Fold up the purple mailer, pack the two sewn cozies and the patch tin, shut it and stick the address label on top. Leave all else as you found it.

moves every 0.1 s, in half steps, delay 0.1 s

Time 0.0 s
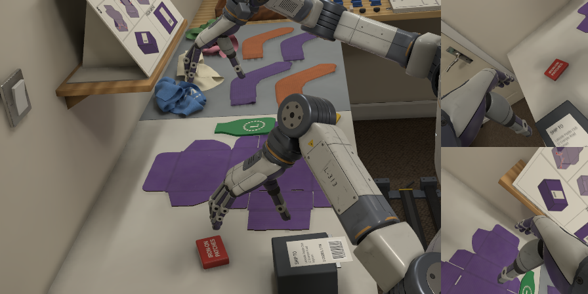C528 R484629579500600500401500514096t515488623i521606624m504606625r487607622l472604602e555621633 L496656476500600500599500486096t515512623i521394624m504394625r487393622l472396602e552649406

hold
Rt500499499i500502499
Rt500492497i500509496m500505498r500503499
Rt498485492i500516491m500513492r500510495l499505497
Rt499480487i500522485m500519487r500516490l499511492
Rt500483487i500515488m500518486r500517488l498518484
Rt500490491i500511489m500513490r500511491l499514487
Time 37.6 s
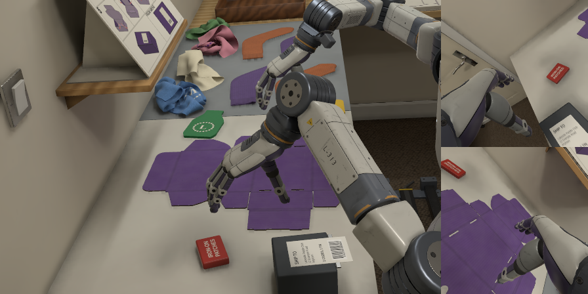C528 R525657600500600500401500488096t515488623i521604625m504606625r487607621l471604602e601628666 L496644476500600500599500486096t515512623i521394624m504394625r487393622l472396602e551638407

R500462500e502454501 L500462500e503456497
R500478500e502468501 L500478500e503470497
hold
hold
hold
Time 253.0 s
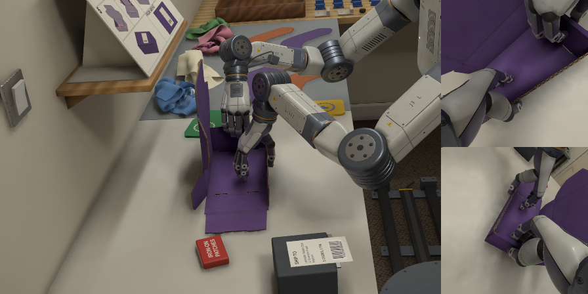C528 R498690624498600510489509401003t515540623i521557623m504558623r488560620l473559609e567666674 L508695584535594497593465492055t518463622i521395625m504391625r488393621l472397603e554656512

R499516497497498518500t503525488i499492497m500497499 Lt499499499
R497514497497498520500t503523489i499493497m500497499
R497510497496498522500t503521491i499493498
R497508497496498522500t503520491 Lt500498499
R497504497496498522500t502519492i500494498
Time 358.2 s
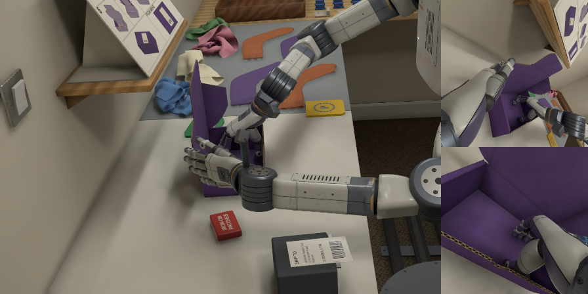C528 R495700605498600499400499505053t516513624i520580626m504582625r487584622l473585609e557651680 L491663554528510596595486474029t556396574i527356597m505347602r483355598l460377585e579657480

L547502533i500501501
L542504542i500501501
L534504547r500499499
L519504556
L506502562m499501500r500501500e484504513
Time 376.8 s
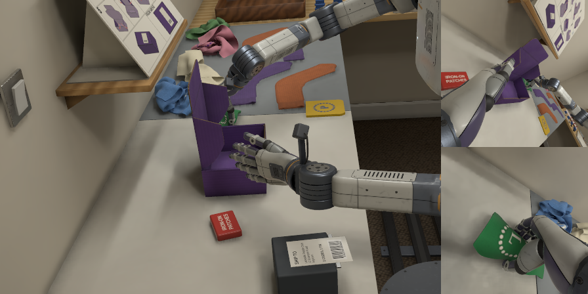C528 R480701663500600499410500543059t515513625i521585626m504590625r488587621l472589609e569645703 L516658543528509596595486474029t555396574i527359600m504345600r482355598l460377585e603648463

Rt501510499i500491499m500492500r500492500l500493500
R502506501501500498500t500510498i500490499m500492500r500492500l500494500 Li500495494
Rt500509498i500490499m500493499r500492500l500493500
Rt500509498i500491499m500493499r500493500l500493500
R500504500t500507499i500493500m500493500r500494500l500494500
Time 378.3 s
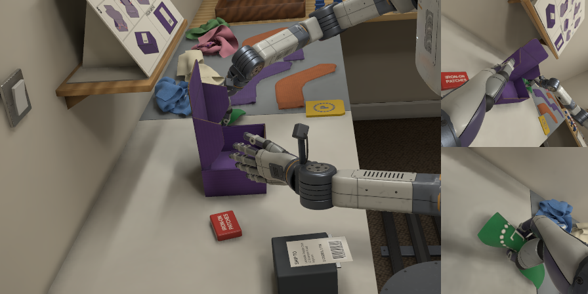C528 R480701663500600500410500543017t516533623i521563624m504567624r488564622l472565609e569645703 L516658543528509596595486474029t555396574i526359600m504345600r482355598l460377585e603648463

Rt500498501
Rt500498501
R500486500l500499500
R500460500r500498500e495478509
R498438499m500499500l500498500 Li500501500
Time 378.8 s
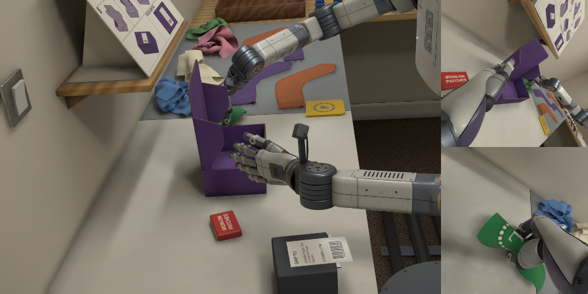C528 R480699663501600500410501543022t516528624i521564625m504566625r487561622l472563609e569643704 L516658543528509596595486474029t555396574i526359600m504345600r482355598l460377585e603648463

R500430500 Li501497496
R501432498
R500432500
R500450500 Li500497496
R499476502 Li500501500
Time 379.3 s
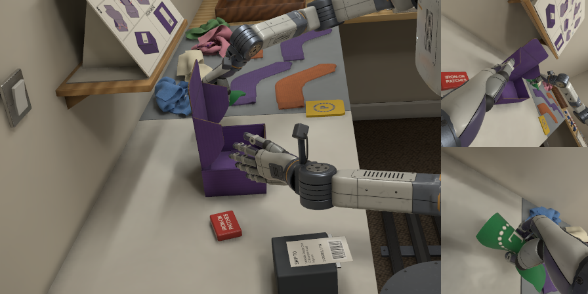C528 R480684662500600500410501543022t516528625i521564625m504565625r487560622l472561609e568638705 L516658543528509596595486474029t555396574i527359600m504345600r482355598l460377585e603648463

Li500497496
hold
hold
R526494488500498500500
R555488474500494500500 Li500501500
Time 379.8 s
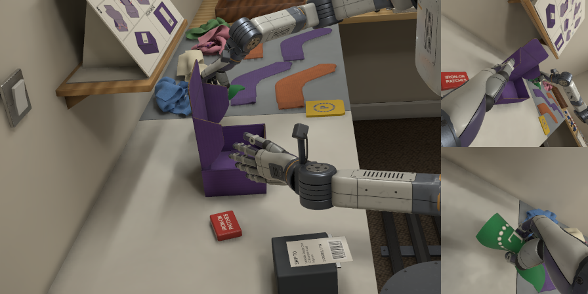C528 R480681663501600500410501543022t516528625i521564625m504565625r487560622l472561609e567637706 L516658543528509596595486474029t555396574i526359600m504345600r482355598l460377585e603648463

R584482448500488500500e523496524
R594478426500484500500e512496513
R586484402500482500500e493504491 Li501495494
R570490383501482498500e470514465
R545496369499482497500e450520439
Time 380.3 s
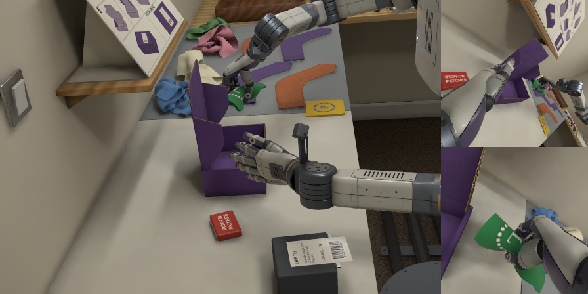C528 R500677646500600500405500532022t516528625i521564625m504565625r487560622l472561609e569638706 L516658543528509596595486474028t555396574i526361603m504345600r482355598l460377585e603648463

R524498364499482497500e440520422
R503498362500482500500e436516408
R488500363500482500500e437510399 Li500497496
R469500367500482500500e441502395
R456504372500482500500
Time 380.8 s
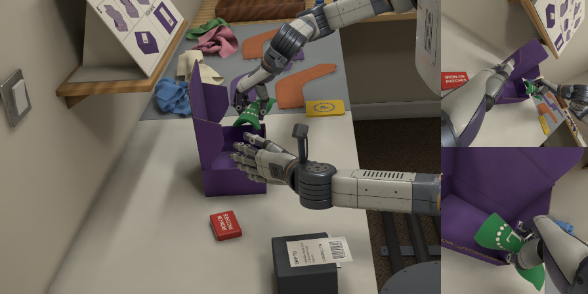C528 R504676616500600500402500519022t516528625i521564625m504565625r487560622l472561609e557641689 L516658543528509596595486474029t555396574i527360601m504345600r482355598l460377585e603648463

R449518404500486500500
R449538436498490499500
R457554471497494501500
R471560493
R482564504
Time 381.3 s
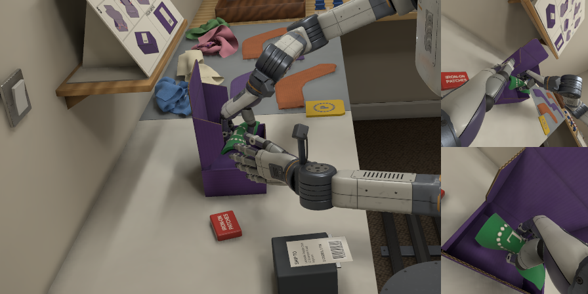C528 R492684594501600500400501508022t516528625i521564625m504565625r487560622l472561609e550644669 L516658543528509596595486474029t555396574i526359601m504345600r482355598l460377585e603648463

R488562504500500500500e508520495
R491560501e508518495
R494556500e508518495 Li500501500
R497538501 Li500497496
hold
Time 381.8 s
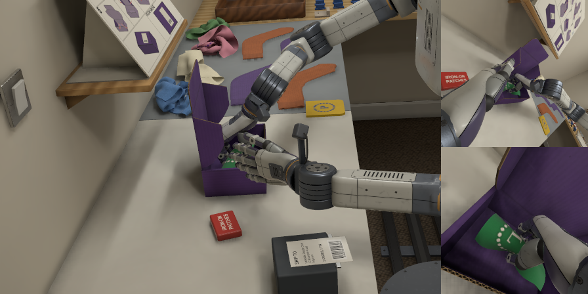C528 R489699594501600500400501507022t516528625i521564625m504565625r487560622l472561609e552649667 L516658543528509596595486474028t555396574i526361602m504345600r482355598l460377585e603648463

hold
hold
R500500500
Rt499498500i500502501m500503500r500502500l500503501 Li500501500
Rt499487501i500514502m500514501r500516502l499513502 Li501497496
Rt499475500i500527501m500522501r500531501l499526500
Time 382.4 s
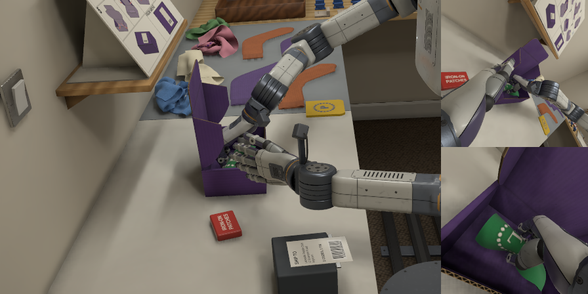C528 R489700594501600500400501507023t515527625i521565625m504565625r487560622l472561609e552649668 L516658543528509596595486474028t555396574i526360601m504345600r482355598l460377585e603648463

Rt500473500i500526500m500524501l501527498
Rt500478498i500524497m500519499l501522496
Rt501485497i500510498m500512498r500510498l501512496 Li500501500
Ri500503499m500508498 Li500497496
Rm500505499l500504498
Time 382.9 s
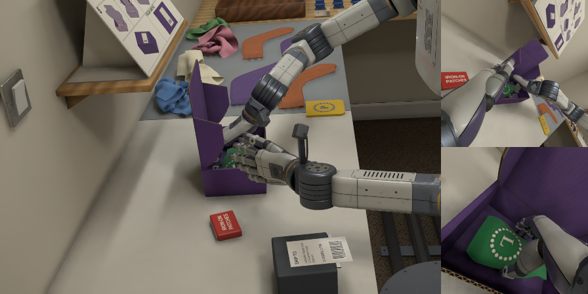C528 R489699594501600500400501507087t515495624i521598625m504595626r487592623l472594608e552649668 L516658543528509596595486474028t555396574i527360601m504345600r482355598l460377585e603648463

hold
Rt500505502i500491502m500495501r500494500l500498501
Rt500524504i499482502m500489501
Rt501541501i499474500m500485500 Li500501500
Rt501543500i499473496m500482498r500495500l500496501 Li500497496
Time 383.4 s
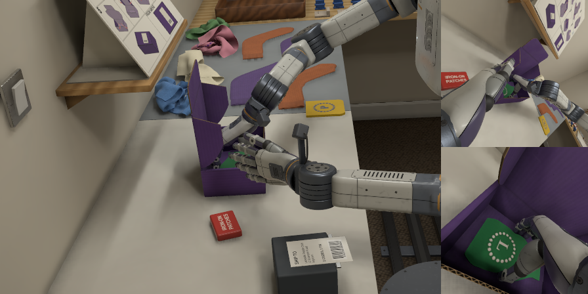C528 R489699594501600500400501507076t515499625i521587627m504592625r487591622l473592608e552649668 L516658543528509596595486474029t555396574i526359600m504345600r482355598l460377585e603648463

Rt501530499i500482496m500486498r500490500l500490501
Rt501517494i500480496m500478498r500480500l500480501
Rt500504497i500487499m500481500r500472500l500473500
Rt500496498i500491500m500486500r500477499l500479500 Li500501500
Rt499494501i500496501m500494501r500485499l500486499 Li501498497
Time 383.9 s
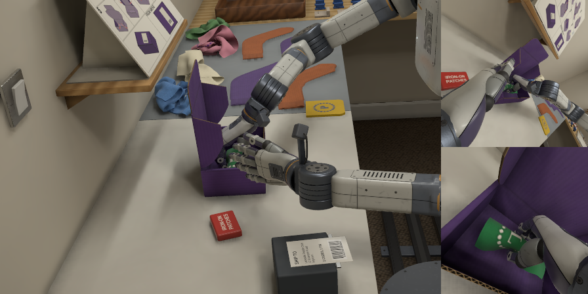C528 R489700594501600500400501507014t516534622i520560623m504566624r487572622l472572610e552649668 L516658543528509596595486474029t555396574i526359600m504345600r482355598l460377585e603648463

Rt500495501m500497501r500492499l500493500 Li500501500
Rt499497501l500496500 Li501495494
Rm500498500r500495500l500496500
Ri501498500m500498500r501496500l500496500
Rr501496500
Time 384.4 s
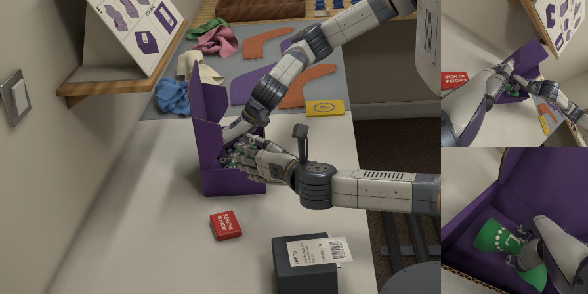C528 R489700594501600500400501507018t515524624i520557624m504559625r487555622l472556609e552649668 L516658543528509596595486474029t555396574i527359600m504345600r482355598l460377585e603648463

Li500501500
Ri500498500m500499500r500497499l501498500
Rt500501500r500498500l500499500
Rt500493502i500509503m500510503r499510502l498510502 Li500495494
Rt499480502i500529503m500525503r499528503l496527502
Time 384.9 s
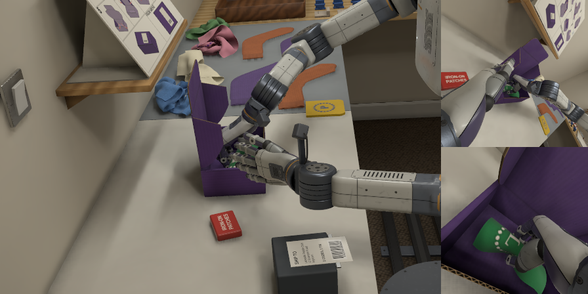C528 R489699594501600500400501507017t515524624i521556625m504557625r488552622l472553610e552649668 L516658543528509596595486474027t555396574i526362604m504345600r482355598l460377585e603648463

Rt500472500i500535502m500537501r499540501l499538498
Rt500475498i500537497m500531499r501538497l501531495
Rt500482497i499527495m500523497r501523496l502518495 Li500501500
Rt500489497i500511497m500513497r501511497l502511495
Ri500501500m500508498r500503499
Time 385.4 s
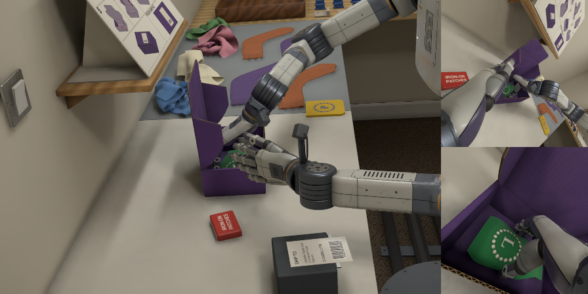C528 R489699594501600500400501507095t515491624i521603625m504599626r487599622l470595607e552649668 L516658543528509596595486474028t555396574i526360602m504345600r482355598l460377585e603648463

Rt500498499i500496501m500505499 Li501495494
Rt500503501l501500500
Rt500506502i500498500m501501500
Rt500506502i500498500m501499500
Rt500506501m501498500
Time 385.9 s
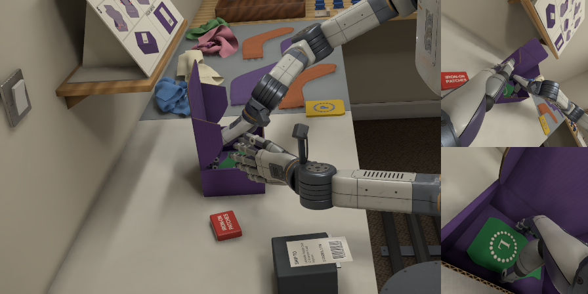C528 R489700594501600500400501507096t515489623i521601625m504604624r487600621l472599605e552649668 L516658543528509596595486474029t555396574i526359601m504345600r482355598l460377585e603648463

Rt500505502m500497501l500501500 Li500501500
Rt500505501m499497501 Li500497496
Rl500501499
Rt500505501
Ri500499501m500498500
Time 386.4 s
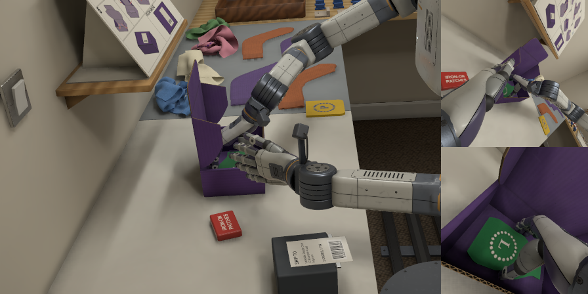C528 R489699594501600500400501507092t515494624i521600625m504601625r487600621l472599605e552649668 L516658543528509596595486474029t555396574i526359600m504345600r482355598l460377585e603648463

Rl500501500
Li500501500
R500492500m500498500 Li501497497
R500472500
R502444501t501502501i500498500
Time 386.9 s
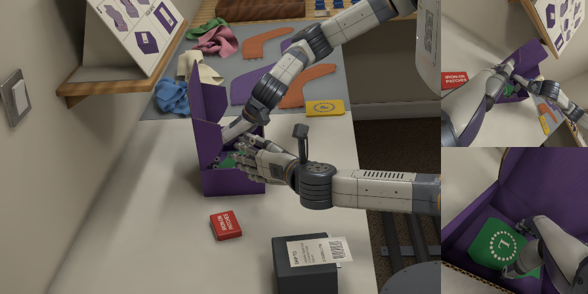C528 R489698594501600500400501507089t515495625i521600626m504600625r487600621l472600605e552649668 L516658543528509596595486474028t555396574i526360601m504345600r482355598l460377585e603648463

R504420500t500499500i500500499m500500501 Li500500499
R521406501t500497499m500501500e486462514 Li500500499
R545404504500496500500e490462526
R569424528500484500500i500501500 Li500497496
R580460565500466500500
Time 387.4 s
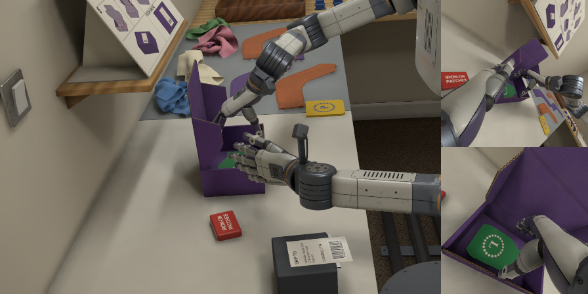C528 R497677596500600499400500503091t515494624i521600625m504600625r487600621l472600605e550641674 L516658543528509596595486474028t555396574i527360601m504345600r482355598l460377585e603648463

R583490598500450500500
R586506612501444498500
R586510612501442498500e602476650
R586512607501442498500e612464639
R586514605501442498500e624454626
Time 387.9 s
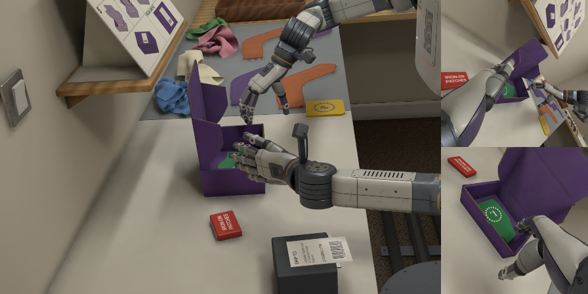C528 R516676619500600500407500464091t515494624i521600625m504600625r487600621l472600605e565639702 L516658543528509596595486474029t555396574i526360601m504345600r482355598l460377585e603648463

R588516606499442497500
R588516608499442497500
R588518606498444499500
R586516605498444499500
R586516605500442500500
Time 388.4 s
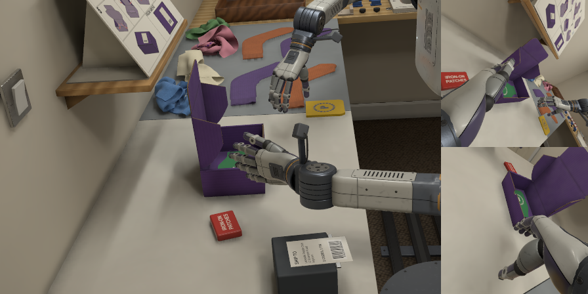C528 R537680645500600501435501424091t515494624i521600625m504600625r487600621l472600605e597625728 L516658543528509596595486474029t555396574i526360601m504345600r482355598l460377585e603648463

R586514607500442500500
R586516607499442497500
R578512600499448497500
R561510581498456499500
R542506554500470500500
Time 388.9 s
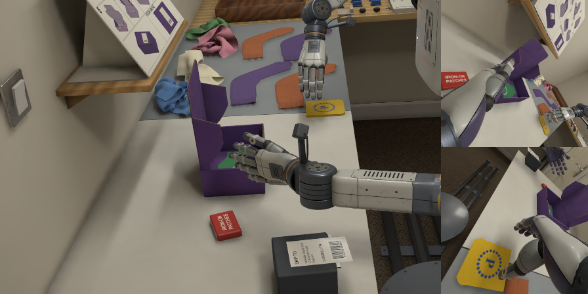C528 R559683671500600500480500402091t515494624i521600625m504600625r487600621l472600605e627608734 L516658543528509596595486474029t555396574i526360601m504345600r482355598l460377585e603648463

R520504527
hold
hold
hold
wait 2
R500512500t500491498i500510497m500511498r500511498l500506497
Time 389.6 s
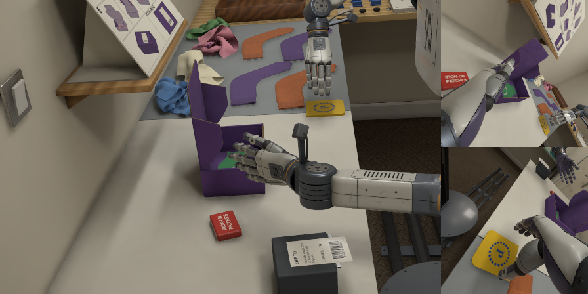C528 R561683675500600501486501401091t515494624i521600625m504600625r487600621l472600605e628607734 L516658543528509596595486474029t555396574i526359601m504345600r482355598l460377585e603648463

R500526500t500484493i500516493m500517494r500516495l500512492
R500540500r500514495
R500548500t500491495r500508496
R500548500
R500542500l499504497
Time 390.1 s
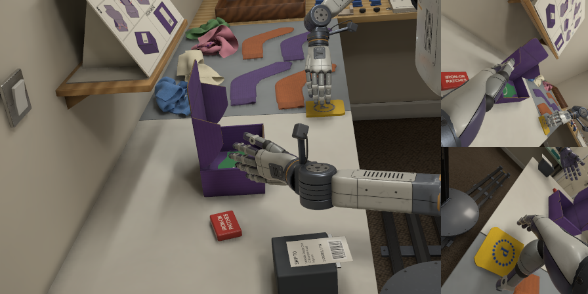C528 R561693675500600501486501401096t515478618i521616618m504617619r487617616l473610598e625610734 L516658543528509596595486474029t555396574i526359601m504345600r482355598l460377585e603648463

R500534500 Li500501500
R501530498 Li500497496
R501528498
R500526500l500501499
R499518502
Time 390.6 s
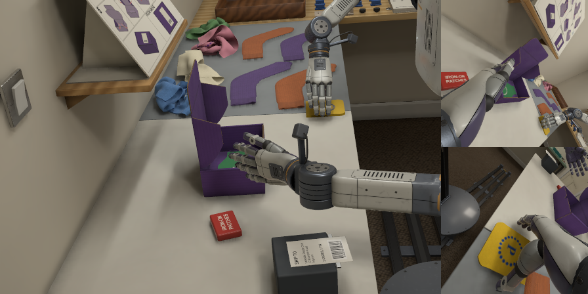C528 R561700675500600501486501401096t515478617i521616618m504617619r487617616l472613596e623613734 L516658543528509596595486474029t555396574i526360601m504345600r482355598l460377585e603648463

hold
R500500500 Li500501500
Li501497496
hold
Rt500509505i500488506m500488506r500487506l500484510
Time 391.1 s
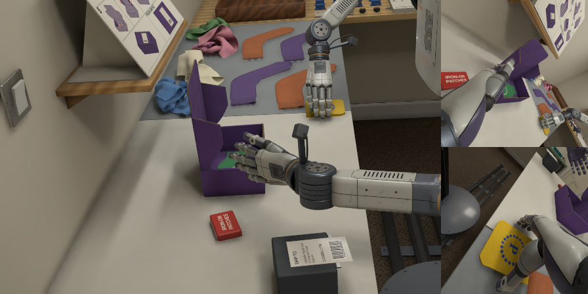C528 R561701675500600501486501401096t515478617i521616618m504617619r487617616l472612596e622613734 L516658543528509596595486474028t555396574i526361602m504345600r482355598l460377585e603648463

Rt500512506
Ri500488506m500488505r500488505 Li500501500
Rt500511503i500491503m500488502r500490501l500490504 Li500497496
Rt500510502i500492501m500488501r500487500l500489503
Ri500486501m500489501r500488500l500488502
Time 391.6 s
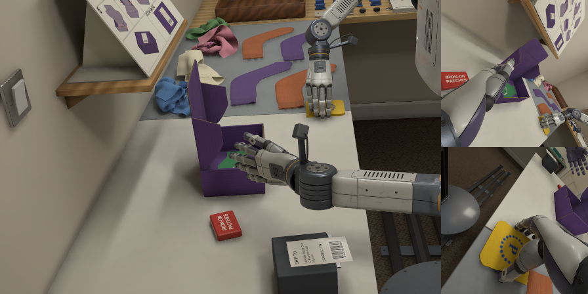C528 R561701674500600500486500401096t515491624i521602625m504604625r487601621l473592608e622613734 L516658543528509596595486474028t555396574i526361602m504345600r482355598l460377585e603648463

Ri500488500m500486501r500487500l500490500
Rt500512500i500488500m500487501r500487500
Rt500513500i500488500m500487500r500488500l500492499 Li500501500
Rt500513500i500487500m500488500r500488500l500496500 Li500497496
Rt500500501i500487500m500488500r500488500l500495500
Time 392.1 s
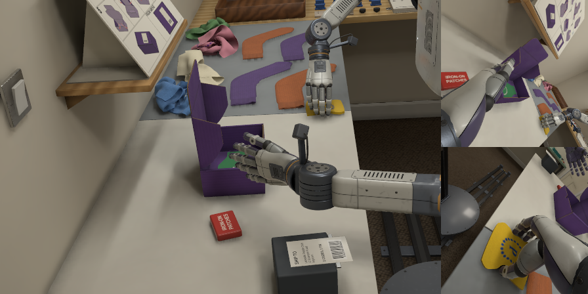C528 R561701674500600500486500401073t515501624i521587625m504590625r487583621l473577609e622613734 L516658543528509596595486474028t555396574i526361602m504345600r482355598l460377585e603648463

Ri500488500m500488500r500488500l500496500
Rt500499500i500488500m500488500r500495500
Rt500501500i500489500m500488500r500495500 Li500501500
Rt500509501i500498500m500501500r500502500l500504500 Li501498497
Rt500517501i500494499m500500499r500499500l500502500 Li500501500
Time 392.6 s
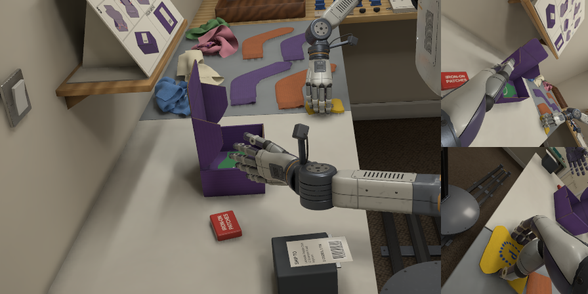C528 R561700674500600500486500401066t515495624i521576626m504575626r487572622l473572609e622613734 L516658543528509596595486474028t555396574i526361603m504345600r482355598l460377585e603648463

Rt500523501i500492498m500499499 Li501495494
hold
Rr500498500l500499500
Rt501517500i500493499m500495499r500497500l500498500
Li500501500
Rr500497500l500498500
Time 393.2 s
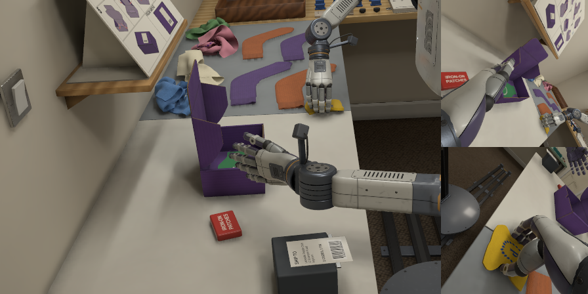C528 R561700675500600501486501401056t515504625i521573625m504576625r487573622l473573609e623613734 L516658543528509596595486474029t555396574i527359600m504345600r482355598l460377585e603648463

Rr500497500
Li500495494
hold
Rm501496499
hold
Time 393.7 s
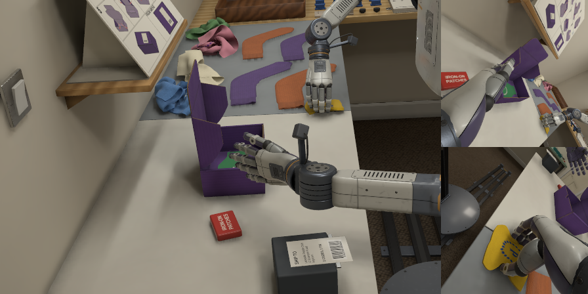C528 R561700675500600501486501401055t515504625i521572625m503576625r487572622l473572609e623613734 L516658543528509596595486474029t555396574i526359601m504345600r482355598l460377585e603648463

Li500501500
hold
hold
Li501495494
hold
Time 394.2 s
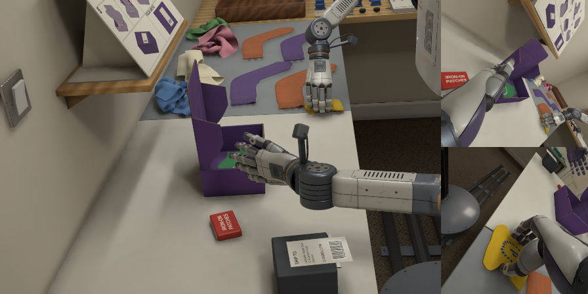C528 R561700675500600501486501401055t515504625i521572625m504575625r487572622l473572609e623613734 L516658543528509596595486474027t555396574i526362603m504345600r482355598l460377585e603648463

hold
hold
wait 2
R500478500 Li500501500
R500448500 Li500497496
R502428501t500514499i500493499m500495500r500496500l500497500
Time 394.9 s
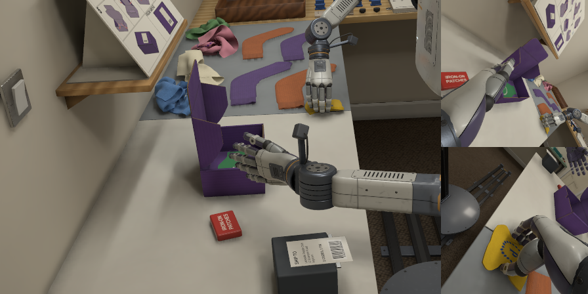C528 R561698675500600501486501401042t516514625i521569624m504573624r487570622l473572609e624611734 L516658543528509596595486474028t555396574i526361602m504345600r482355598l460377585e603648463

R500428500t500511498i500491499m500491500r500492500l500492500
R500454500t499504500i500503501m500498501r500501500l500501500
R500482500t499503500i500503502m500502501r500498500l500499500
Rt499499501i500507502m500503501r500505500l500505500 Li500501500
Rl500503500 Li501497496
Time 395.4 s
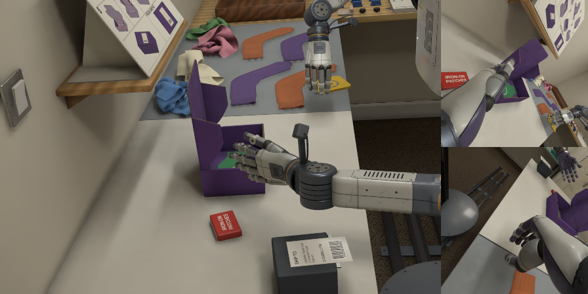C528 R561686675500600501486501401028t515524624i521567625m504568625r487567622l472569609e627607734 L516658543528509596595486474029t555396574i526359600m504345600r482355598l460377585e603648463

hold
R499500502
R497502501498498499500 Li500497496
Li500501500
Li500497496
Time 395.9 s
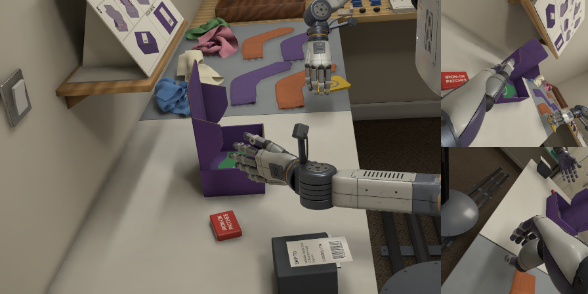C528 R561686675500600500486500401031t515524625i521569626m504569625r487570622l472572609e627608734 L516658543528509596595486474029t555396574i527359600m504345600r482355598l460377585e603648463

hold
hold
R504500517500496500500t500493500i500508500m500508500r500508500l500508500
R509500533500492500500t500481500i500520500m500518500r500517500l500519499 Li500501500
R511500545500490500500t500470500i500530500m500527501r500528500l499526496 Li500498497
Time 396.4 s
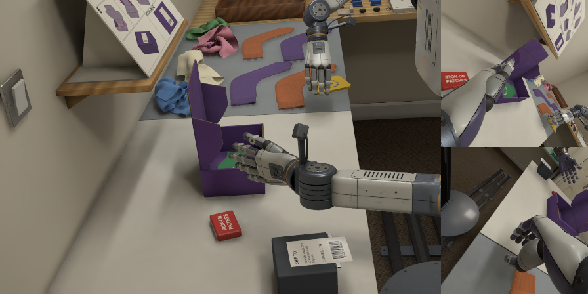C528 R562686678500600500489500401045t515517625i521577626m504577626r487577622l472580610e628607734 L516658543528509596595486474029t555396574i526360601m504345600r482355598l460377585e603648463

R511500545500488500500t500467496i500535494m500536496r500536496l499526491 Li500501500
R512498543500488500500t501474494i500528492m500525496r501525496l500523488 Li501495494
R510500542500488500500t500481492m500517494r500515495
R509500544500488500500t500490495m500509496r500509496
R509500544502488501500l500505496 Li500497496
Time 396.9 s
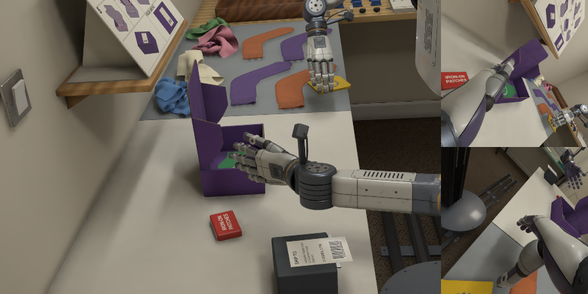C528 R564686688500600500498500400096t515480619i521615619m504612621r488612618l472610598e631605734 L516658543528509596595486474029t555396574i527359600m504345600r482355598l460377585e603648463

R509500544502490501500r500504498 Li500501500
R510500542501490498500
R512500543501488498500 Li500497496
R511500545500488500500
R509500544500488500500
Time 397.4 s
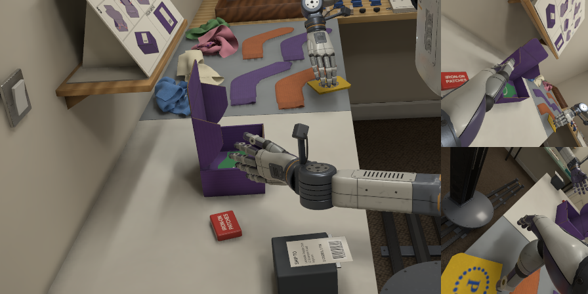C528 R567686700500600500509500400096t515478617i521616619m504616620r488617616l472612597e633603734 L516658543528509596595486474028t555396574i526360602m504345600r482355598l460377585e603648463

R510500542500488500500
R510500542500488500500
R511500545500488500500
R511500545501488498500
R509500544503490499500
